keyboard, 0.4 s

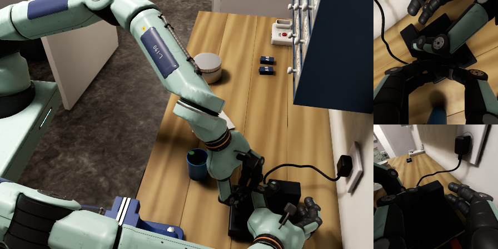R 227 730 469, 44 36 82, 82 21 -53, 56, tips 0 -41 177, 15 38 178, -15 38 178. L 135 744 502, 42 91 -8, -56 19 -81, 0, tips 0 10 158, 15 -8 160, -15 -11 159. Camera 805, -1 72 70, 100 1 0

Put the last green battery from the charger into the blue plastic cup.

R> a1 f7 w2 k1 thumb 0 0 -1 L> a3 f6 w1 z18 thumb 0 5 0 index 0 -6 1 middle 0 -4 1
